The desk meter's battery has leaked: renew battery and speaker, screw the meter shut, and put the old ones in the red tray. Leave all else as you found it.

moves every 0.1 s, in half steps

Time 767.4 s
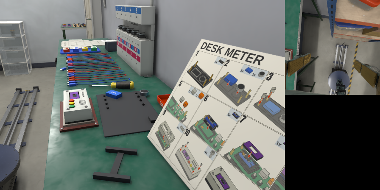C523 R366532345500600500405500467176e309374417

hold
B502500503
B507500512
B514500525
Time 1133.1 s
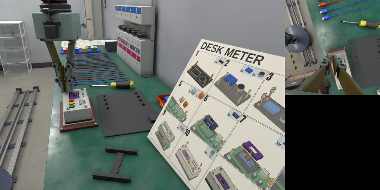C523 R435566424500600499599500486007e375380431

R500500500500580500500
R500500500500580500500
R500500500501580498500
R500500500501580498500
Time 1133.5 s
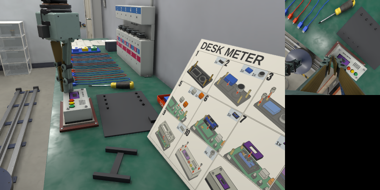C523 R435566424500600500572500431007e375380431

R500500500500582500500
R500500500500580500500
R500500500500580500500
R500500500502580501500
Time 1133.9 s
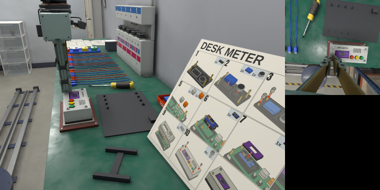C523 R435566424500600500518500402007e375380431

R500500500500580500500
R500500500500580500500
R499500502500580500500
R500500500500580500500
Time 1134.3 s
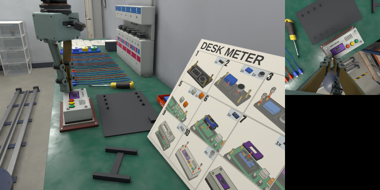C523 R435567424500600500458500409007e375380430

R500500500500580500500
R500500500500580500500
R500500500500580500500
R500500500500580500500
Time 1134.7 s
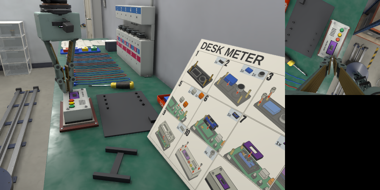C523 R435567424500600500413500451007e375380431

R500500500500580500500
R500500500500582500500
R500500500500580500500
R500500500500580500500
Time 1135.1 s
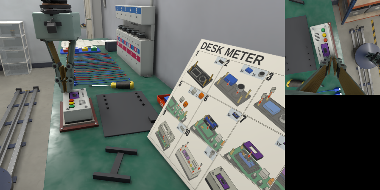C523 R435567424500600500401500510007e376380430

R500500500500580500500
R500500500500580500500
R500500500500580500500
R500500500500580500500
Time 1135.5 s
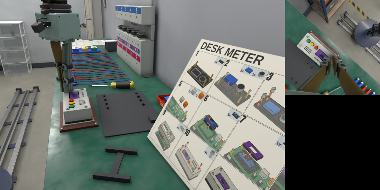C523 R435567424500600500425500566007e376380430

R500500500500580500500
R500500500500582500500
R500500500500582500500
R500500500500562500500
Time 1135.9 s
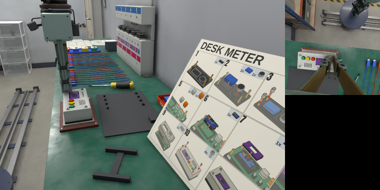C523 R435567424500600500478500597007e376380430

R500500500500528500500
hold
hold
R500500500500500500511
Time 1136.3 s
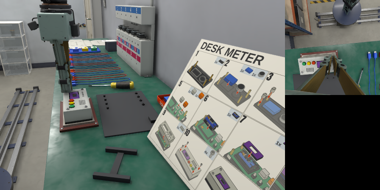C523 R435567424500600500490500600007e376380430

hold
hold
hold
R500502500500494500500
